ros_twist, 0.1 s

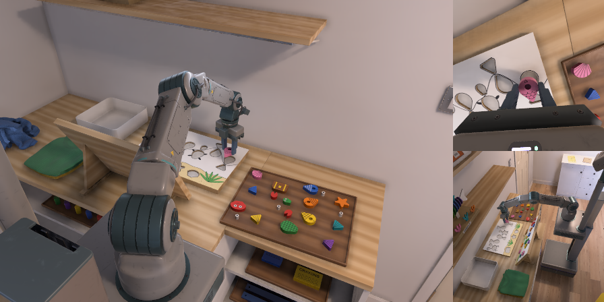R 717 125 75, 0 -1 -100, -28 -96 1, 40. Base. Camera -261 -325 861, 73 34 -59, 44 -90 2

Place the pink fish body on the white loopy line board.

twist: {linear: {x: 0.002, y: -0.009, z: -0.031}, angular: {x: 0.00, y: 0.00, z: -0.05}}
gripper: {position: 0.000}
cmd_vel: {linear: {x: 0.000, y: 0.000}, angular: {z: 0.00}}
